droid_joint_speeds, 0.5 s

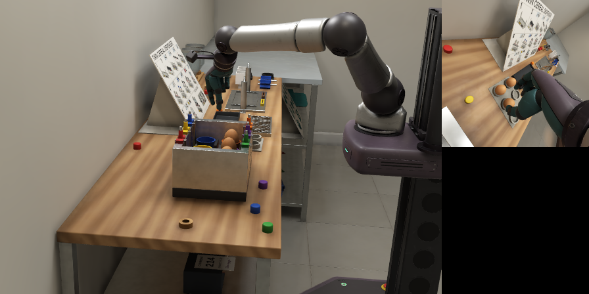R joints -59 56 -84 97 29 54 41, 541 -49 152, -9 -3 -99, 41 -91 -1, 28, tips 15 17 124, 15 76 125, 6 44 74, -10 41 65, -21 40 59. Torso joints 584. Base. Camera 375 1628 593, 8 -94 -33, -99 -10 3

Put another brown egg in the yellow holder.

[0.19, 0.09, 0.19, 0.06, 0.18, -0.26, 0.00, 0.71, 0.000, 0.000, 0.000, 0.000, 0.000, 0.000, 0.000, 0.000, 0.000, 0.000, -0.002, 0.002, -0.001, -0.002, 0.001, -0.001, 0.000, 0.000, 0.000]
